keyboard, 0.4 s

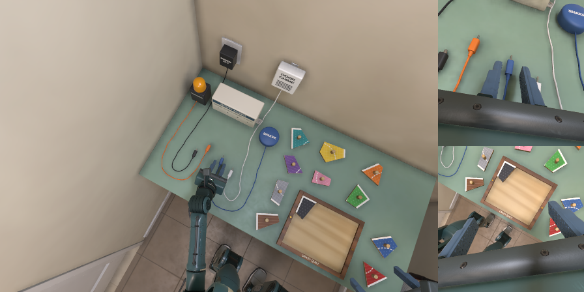R 399 708 -173, -11 90 42, 97 1 23, 110. L -6 1001 168, 31 59 74, 92 0 -38, 29. Base. Camera 1044, -1 97 24, 100 1 0

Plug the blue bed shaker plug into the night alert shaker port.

L> d5 f24 w15 q1 x6
